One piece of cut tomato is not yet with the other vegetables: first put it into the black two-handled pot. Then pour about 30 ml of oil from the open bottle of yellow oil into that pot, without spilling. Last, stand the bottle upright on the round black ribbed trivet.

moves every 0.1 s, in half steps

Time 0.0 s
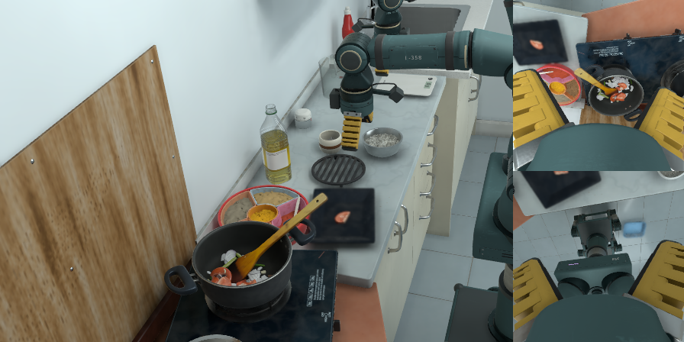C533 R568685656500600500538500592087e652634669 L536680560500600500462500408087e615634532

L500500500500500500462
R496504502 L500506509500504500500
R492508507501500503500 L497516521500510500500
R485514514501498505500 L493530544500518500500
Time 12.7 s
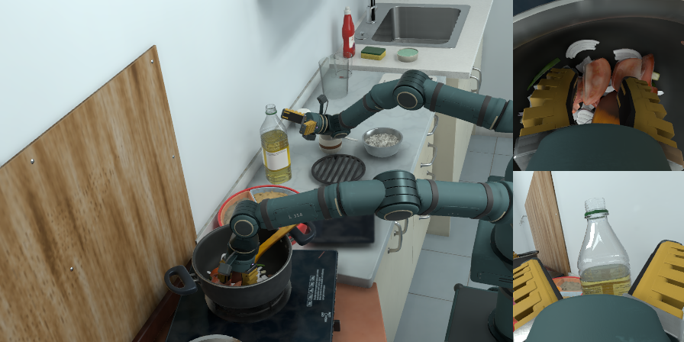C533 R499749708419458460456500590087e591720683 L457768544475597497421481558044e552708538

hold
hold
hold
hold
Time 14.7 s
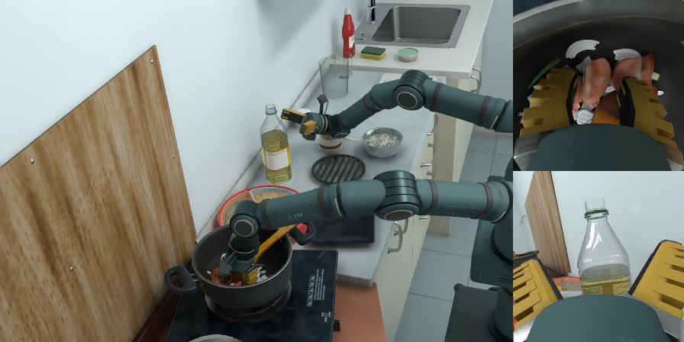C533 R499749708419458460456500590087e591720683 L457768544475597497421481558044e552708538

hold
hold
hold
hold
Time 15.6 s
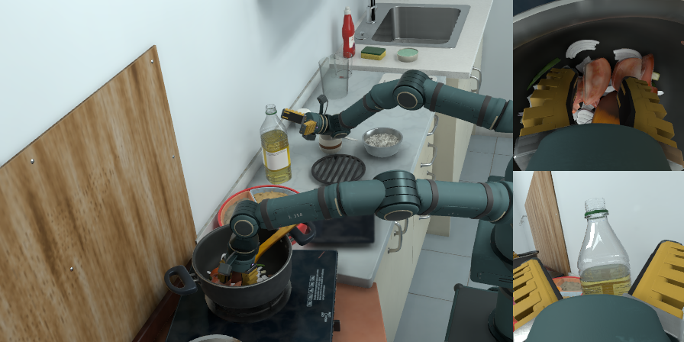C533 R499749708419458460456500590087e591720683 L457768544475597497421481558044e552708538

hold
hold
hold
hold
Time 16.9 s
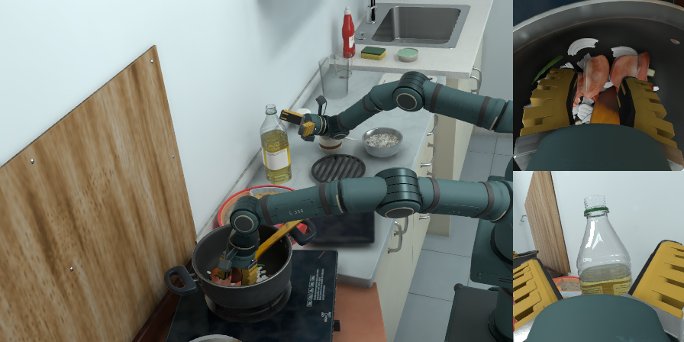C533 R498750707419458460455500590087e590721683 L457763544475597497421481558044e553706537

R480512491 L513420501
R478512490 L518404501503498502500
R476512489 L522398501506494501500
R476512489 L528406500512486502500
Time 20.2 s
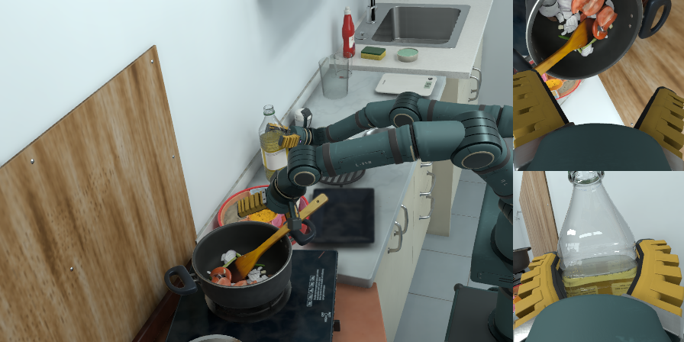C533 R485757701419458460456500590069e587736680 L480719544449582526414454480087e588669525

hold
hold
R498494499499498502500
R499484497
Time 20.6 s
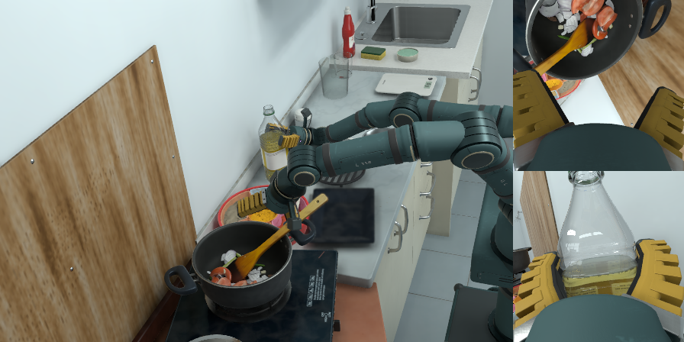C533 R485756701419458459455500589069e587737681 L480719544450582526414454480087e588669525

R501468498498500503500
R504454498497500505460
R505446499499500506460 L503500499
R505446496499500506490
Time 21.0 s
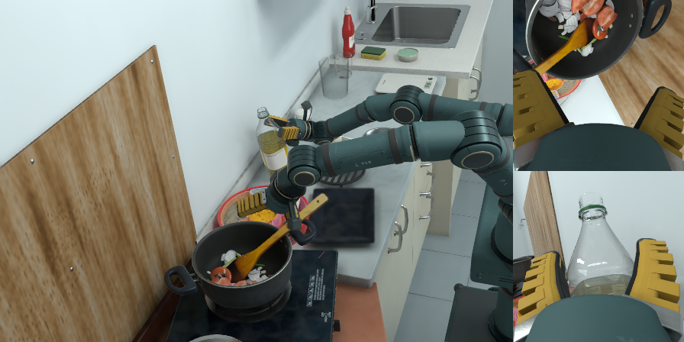C533 R486747700421454460455500589066e587731680 L480719544449582526414454480087e588669525

R504460498498500503460
R500478500499500502460
R500494500500500500460
R500502500500500500490
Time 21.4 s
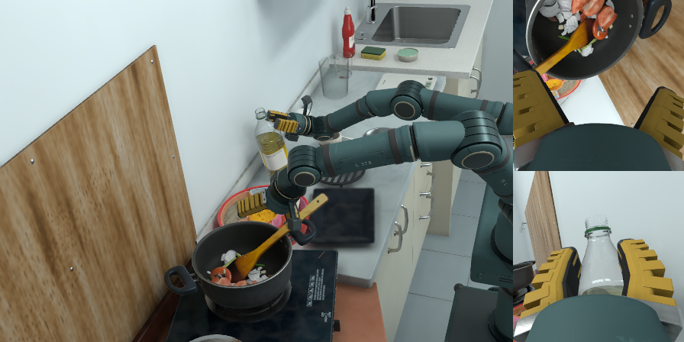C533 R486743700421453461455500590037e588726680 L480719544449582526414454480087e588669525

R500500500500500500460
hold
hold
hold
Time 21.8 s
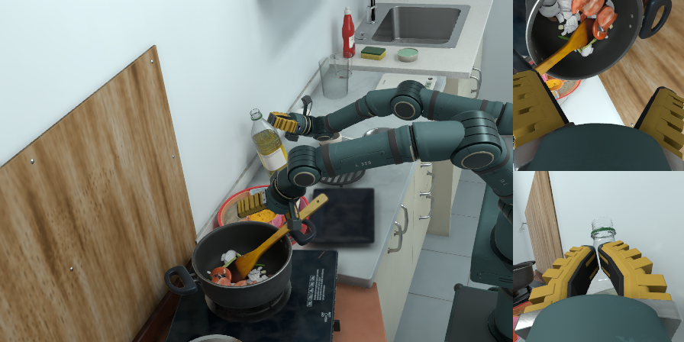C533 R486743700421453461455500590000e588726680 L480719544450582526414454480087e588669525

hold
hold
R507502504 L503496511496502502474
R514502508 L505492524493506505500
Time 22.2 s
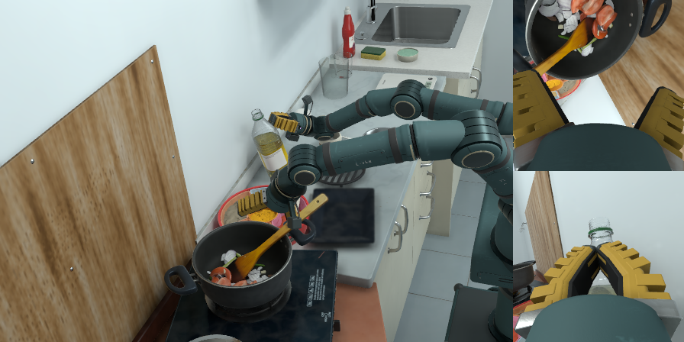C533 R487743700421453461455500590000e588726680 L480719546449582525414452481087e588669525

R519502511 L511486541486510508500
R519504511 L512484555481512512500
R518504508 L515480566478514515500
R517504510 L518478570475516516500
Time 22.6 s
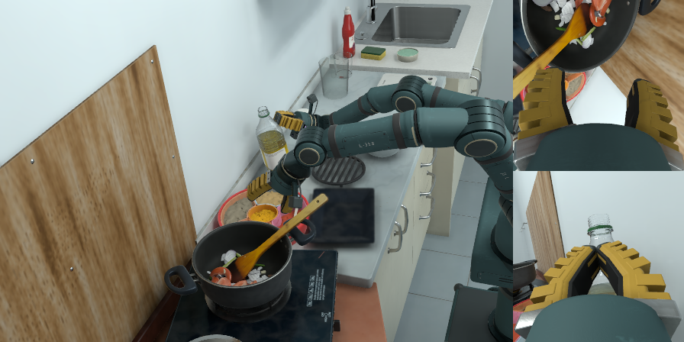C533 R491744703421453461456500590000e589723681 L483715558443580518418443497062e591665529

R519502511 L517478572475516516500
R519502511 L517478572475516516500
R517502510 L517478572475516516500
R517502510 L517480572475516516500
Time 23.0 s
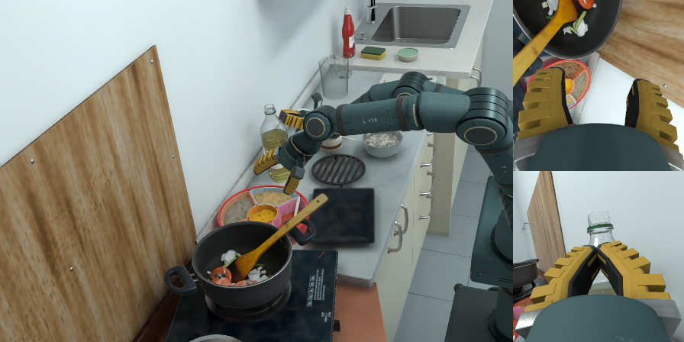C533 R495744705421453461456500590000e590721682 L486711573436576511426435518062e595662534

R517502510 L517480574475516516500
R520502509 L517482574475518516500
R528502511498500496500 L517486574477518517500
R535502515495500493500 L516490576476516518500
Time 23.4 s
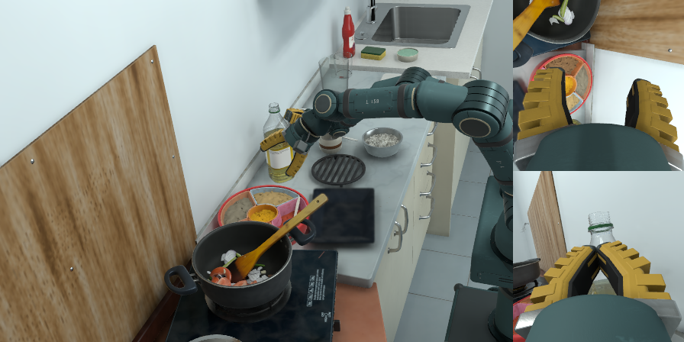C533 R500745707420454461456502590000e592718683 L490707589428570506437432538062e595660539

R540498518488500484500 L517492579474516517500
R545496519483500477500 L517494579475516516500
R550492517478498474500 L516496578475516516500
R551494515475498472500 L517498579475518516500
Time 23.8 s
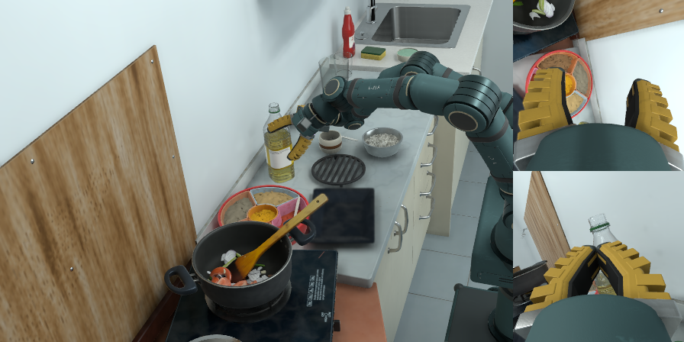C533 R510744711413463467457521588000e596706684 L493706605421561503451435558062e593660546

R546500517471500474500 L518502582474518517500
R541504517469500478500 L516506581475516516500
R535506515467502481500e519472504 L515508580477516517500
R528508516465502485500 L515510580477516517500
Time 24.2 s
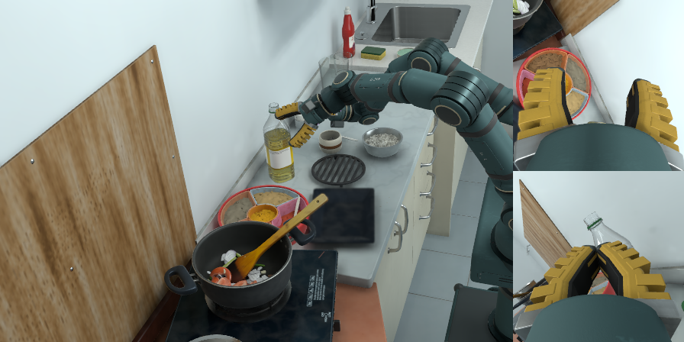C533 R519745715408471475464547580000e602697685 L497707622415552502467442574062e589661555

R525510512464502486500 L516514581475518516500
R526512515464504486500 L515516580475516516500
R527510513464504486500 L515518582474516517500e476520551
R527510513464502486500 L516520581474518517500
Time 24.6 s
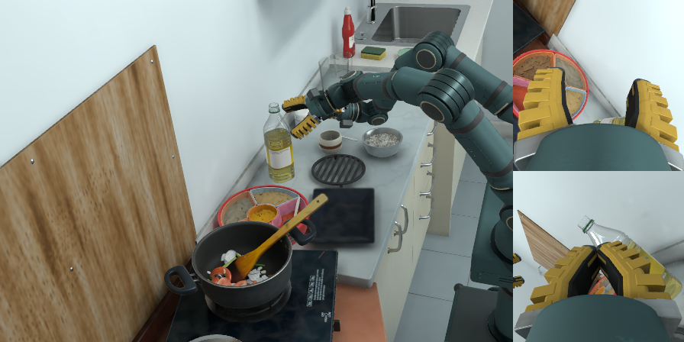C533 R524747717404475485471570565000e606693687 L500711640409542504483454587062e584665565

R524510514465502485500 L515522580475518516500
R526510515465502485500 L515522580477516517500
R527510513464504486500 L516520581477516517500
R527510513462504485500 L517522583474518517500
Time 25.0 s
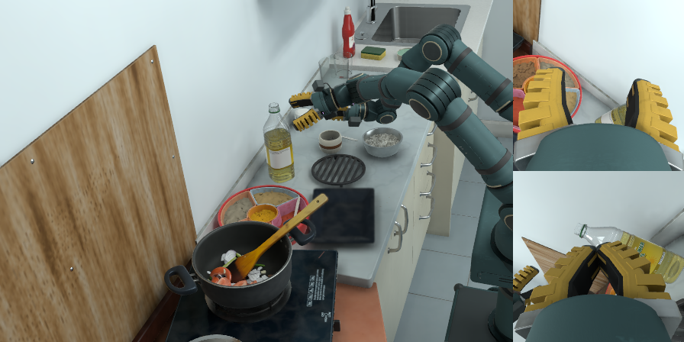C533 R530749720402482493481588544000e611689689 L503715657406533509499470595062e581669578

R525510512464502486500 L514522581474518517500
R524510514465502485500 L514522581475516516500
R526512515465504485500e520482502 L513522586478516515500
R527510513464504486500e518484501 L511526589478516515500
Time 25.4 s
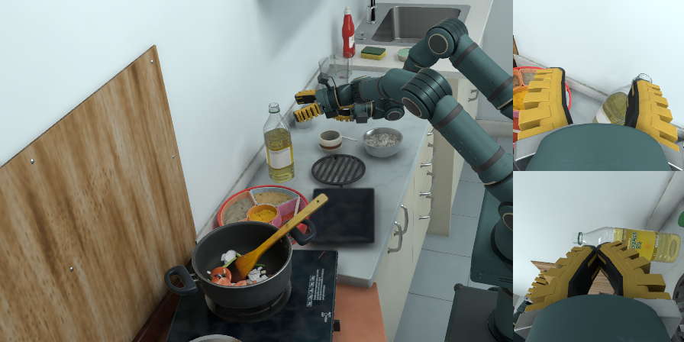C533 R535751723400492499492598520000e616685691 L506720675404524515513489599062e580676592

R524510511469502489500 L501532588480514514500
R522508510472502489500 L493538588484510512500
R517508510480502491500 L485540579492506507500
R510504506487500495500 L480536564496504502500
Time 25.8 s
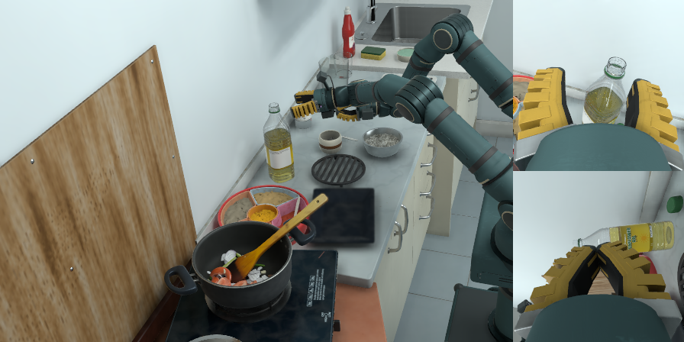C533 R540753725400499501499600502000e620682691 L504728692404519519519500598062e579688607

R504502500493500496500 L481526545
L487518527
L492508514
Le493508501
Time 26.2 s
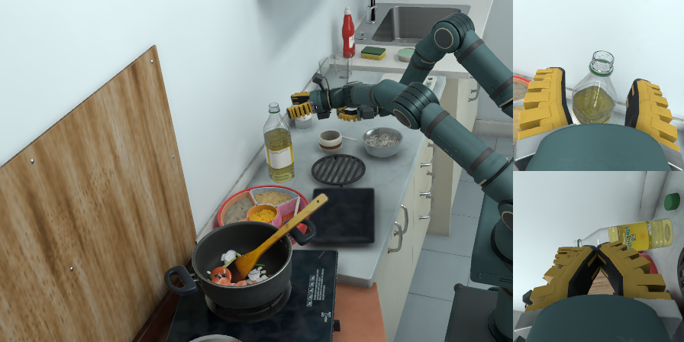C533 R540753725400500501500600500000e621682692 L502731698404519520520500598062e578695614

R499500502
hold
L500502500
L491504504
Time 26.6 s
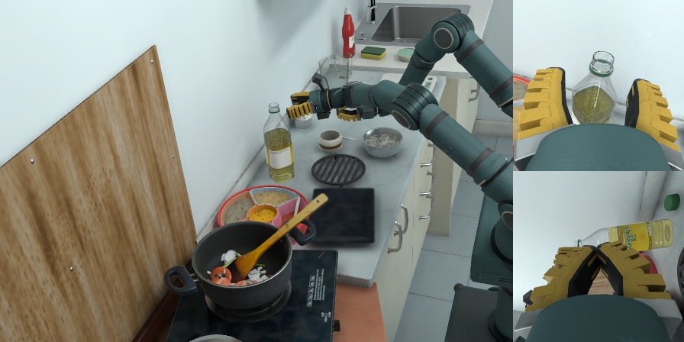C533 R540753726400500501500600500000e620682692 L501731698404519520520500598062e577696613

L477508508500498500500
L463514513500496500500
L453518517500496500500
L455516514500496500500
